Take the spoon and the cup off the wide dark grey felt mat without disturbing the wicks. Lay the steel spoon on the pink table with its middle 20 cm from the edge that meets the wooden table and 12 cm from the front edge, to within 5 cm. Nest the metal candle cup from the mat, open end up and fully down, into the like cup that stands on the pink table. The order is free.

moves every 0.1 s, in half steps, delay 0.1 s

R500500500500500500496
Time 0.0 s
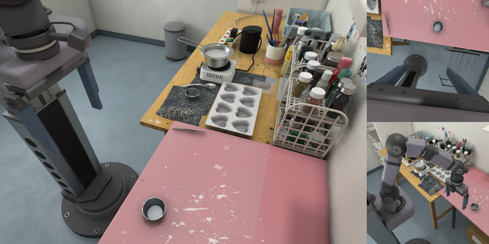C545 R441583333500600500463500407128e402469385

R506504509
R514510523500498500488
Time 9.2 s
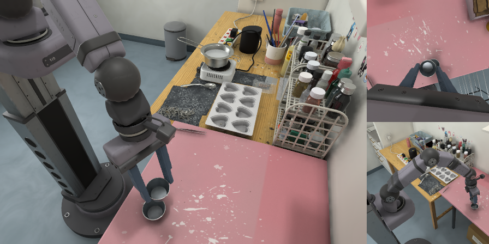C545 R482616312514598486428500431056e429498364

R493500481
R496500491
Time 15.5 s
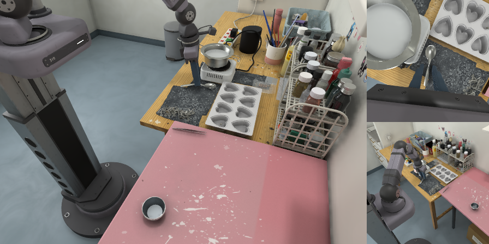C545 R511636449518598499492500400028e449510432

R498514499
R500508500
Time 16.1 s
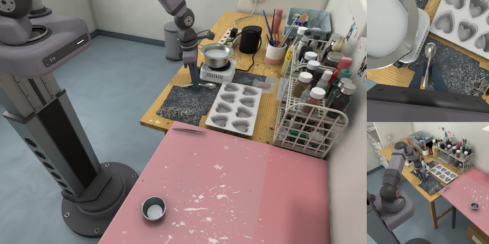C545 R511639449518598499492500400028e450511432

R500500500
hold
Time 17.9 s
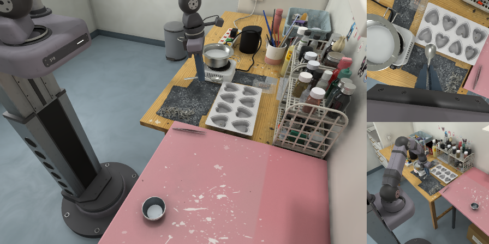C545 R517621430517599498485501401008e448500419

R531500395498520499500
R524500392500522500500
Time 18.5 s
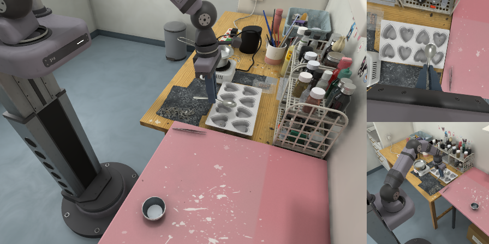C545 R522621396516598494461500408008e450502403

R456500400499524502500
R450500401499522502500
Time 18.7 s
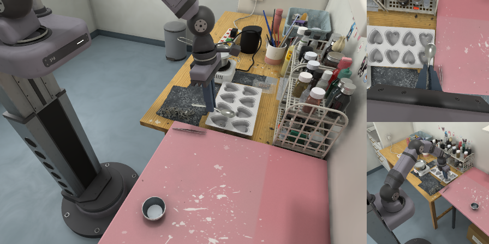C545 R518621385516598492453500412008e448501398

R449500403500522500500
R448502405500520500500
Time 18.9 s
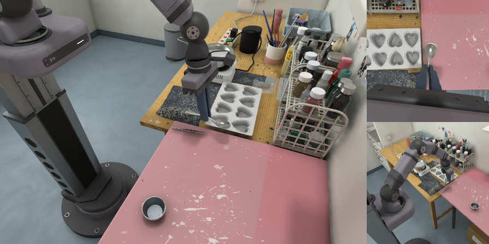C545 R513621374515599491446500416008e446499392

R448502405497518501500
R450508406497516501500
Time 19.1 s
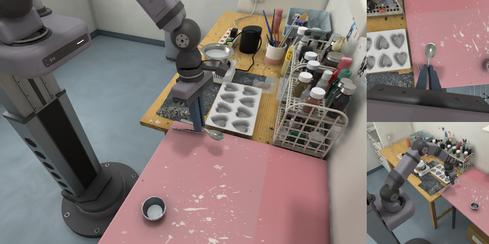C545 R507621364514599490440501420008e443497387

R453518408500514500500
R461536418500508500500
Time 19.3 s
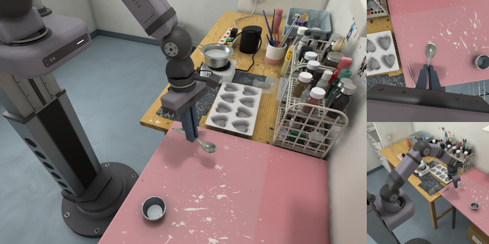C545 R502622354514598489435500424008e442498382

R472550431
R485548456
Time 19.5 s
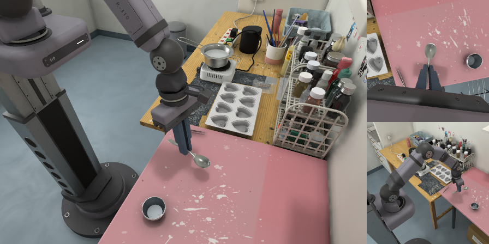C545 R498627345513599489434501425008e441502377

R496538476
R499520490
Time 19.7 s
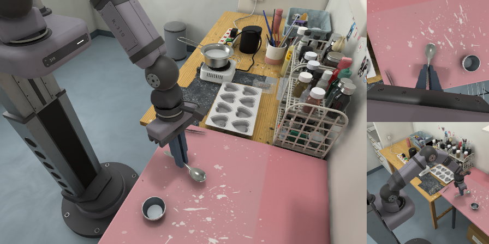C545 R497632341513599489434500425008e442505375

R499508497500502500500
hold
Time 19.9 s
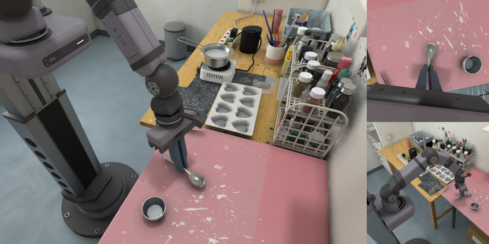C545 R496634340513598489434500425008e442506374

hold
hold
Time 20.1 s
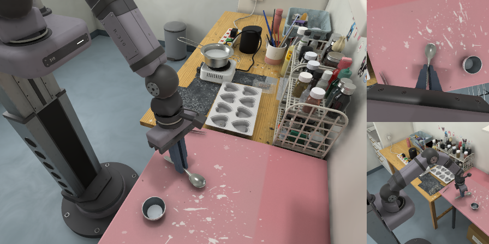C545 R496634340513598489433500426008e443506374

R500506500
R500512500
R500514500
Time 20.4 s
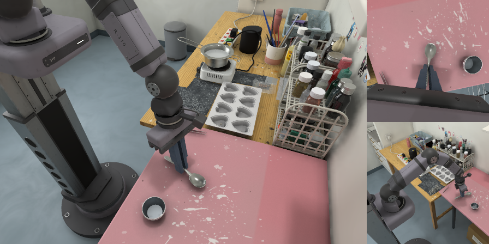C545 R496635340513599489433500426008e443507374

R500512500
hold
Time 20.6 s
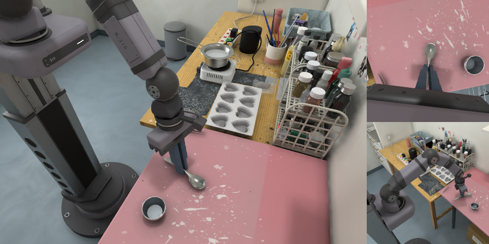C545 R496636340513599489433500426008e443508374

hold
hold
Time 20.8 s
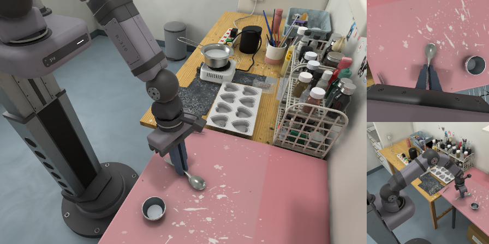C545 R496637340513598489433500426008e443508374

R500500500500500500528
hold
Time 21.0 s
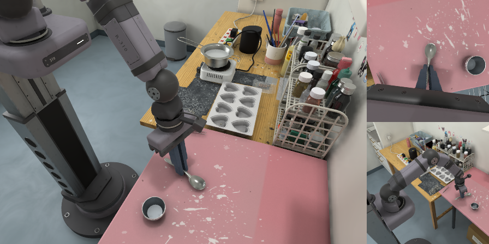C545 R496637340513598489433500426009e443508374

hold
hold
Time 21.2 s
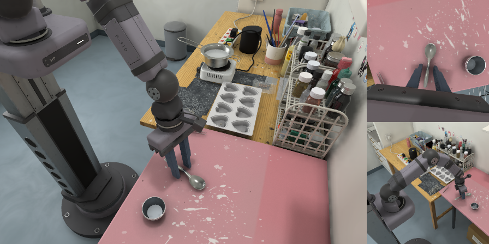C545 R496637340513598489433500426036e443508374

R500490500
R500474500
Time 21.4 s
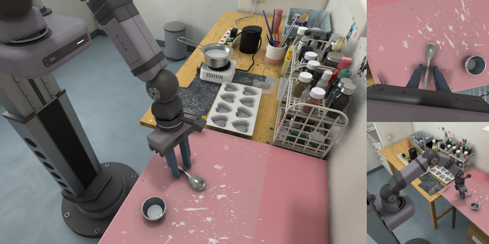C545 R496636340513598489433500426036e443508374

R498450503500500500538
R491426506
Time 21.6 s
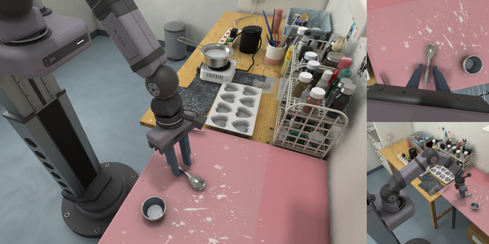C545 R496631340513598489433500426036e442504375

R485414509500500500540
R478412513500500500540
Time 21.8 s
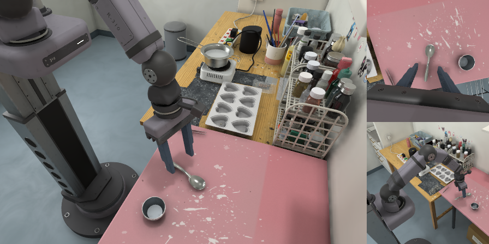C545 R495621341514598488433500426076e438497377

R477426514501500503540
R482448510501500503523
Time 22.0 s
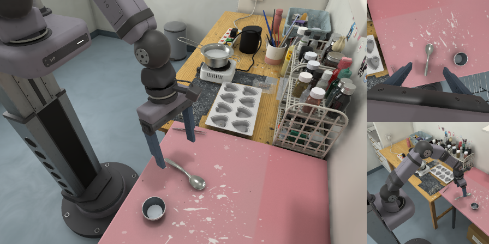C545 R492613343513598488433500426116e434490380

R489472507
R496490502500500500500
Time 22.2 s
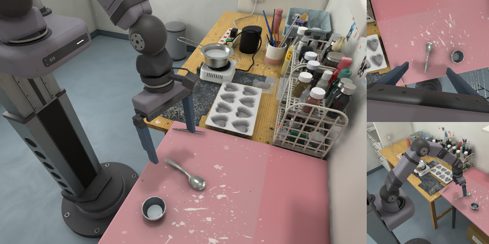C545 R491609344513599488433500426128e432488381

R500498500
hold
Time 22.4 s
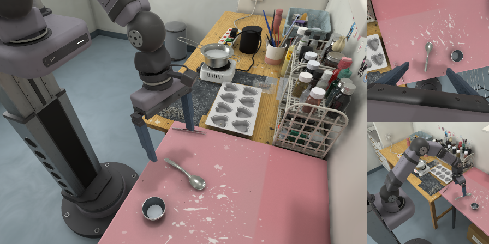C545 R491609344513598488433500426128e432487381

hold
hold
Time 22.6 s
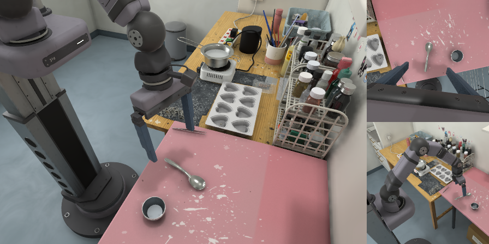C545 R491609344513598488433500426128e432487381

hold
hold
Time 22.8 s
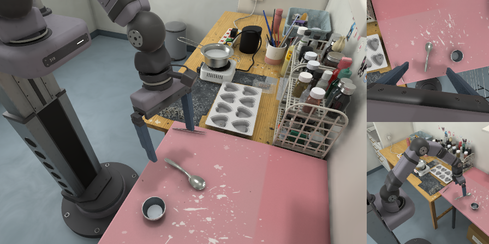C545 R491609344513598488433500426128e432487381

hold
hold
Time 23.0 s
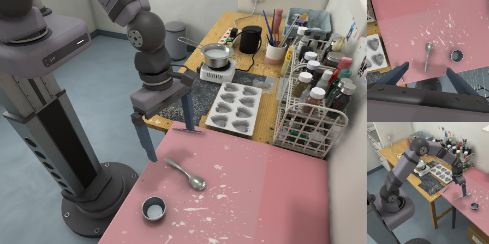C545 R491609344513598488433500426128e432487381

done
